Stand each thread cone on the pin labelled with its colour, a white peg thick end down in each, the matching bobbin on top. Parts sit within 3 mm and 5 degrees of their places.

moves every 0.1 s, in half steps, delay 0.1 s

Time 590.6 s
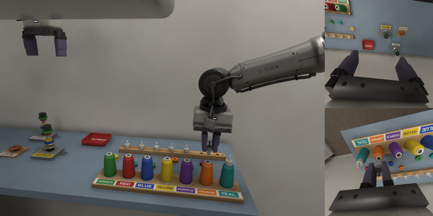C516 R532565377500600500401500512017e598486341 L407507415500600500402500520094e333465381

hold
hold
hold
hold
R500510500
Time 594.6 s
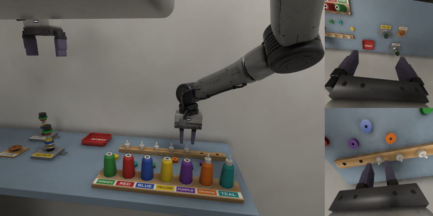C516 R523581422500600500401500512029e569496367 L407506415500600500402500520094e333465381

R498538499
R500534500502500501483
R500522500
R500512500
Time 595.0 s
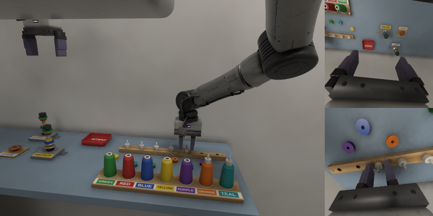C516 R523589422500600500401499512029e566500367 L407506415500600500402500520094e333465381

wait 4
R500500500500500500494
hold
hold
R500488500
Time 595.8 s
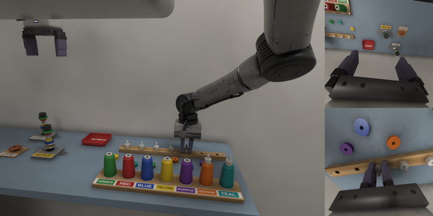C516 R523590422500600501401499512017e566501367 L407507415500600500402500520094e333465381

R500474500
R502462501
R502456497
R497454477
